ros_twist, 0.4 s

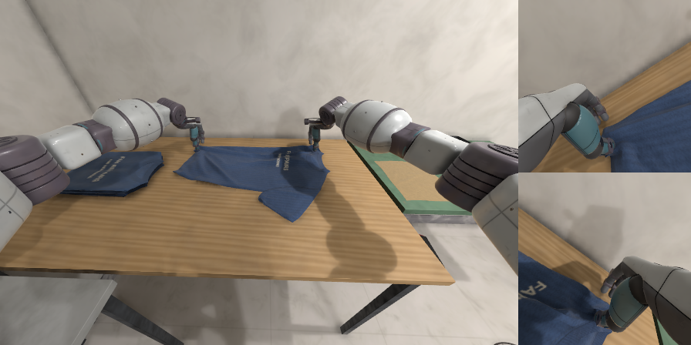R 1066 -252 40, 6 -7 -100, 100 1 6, 41, tips 21 27 153, 30 88 154, 6 89 154. L 1061 349 37, 8 -1 -100, -100 0 -8, 40, tips 21 -28 153, 30 -88 155, 6 -88 154. Base. Head 2 38. Camera 261 3 475, 79 3 -61, 4 -100 0

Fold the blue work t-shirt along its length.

right_twist: {linear: {x: -0.005, y: 0.000, z: 0.062}, angular: {x: 0.00, y: 0.02, z: 0.00}}
right_gripper: {position: 0.041}
right_thumb: {thumb_x: 0.000, thumb_y: 0.000, thumb_z: 0.000}
right_index: {index_x: 0.000, index_y: 0.000, index_z: 0.000}
right_middle: {middle_x: 0.000, middle_y: 0.000, middle_z: 0.000}
left_twist: {linear: {x: -0.002, y: 0.005, z: 0.038}, angular: {x: 0.00, y: 0.02, z: 0.00}}
left_gripper: {position: 0.040}
left_thumb: {thumb_x: 0.000, thumb_y: 0.000, thumb_z: 0.000}
left_index: {index_x: 0.000, index_y: 0.000, index_z: 0.000}
left_middle: {middle_x: 0.000, middle_y: 0.000, middle_z: 0.000}
cmd_vel: {linear: {x: 0.000, y: 0.000}, angular: {z: 0.000}}
head: {pan: 0.00, tilt: 0.00}
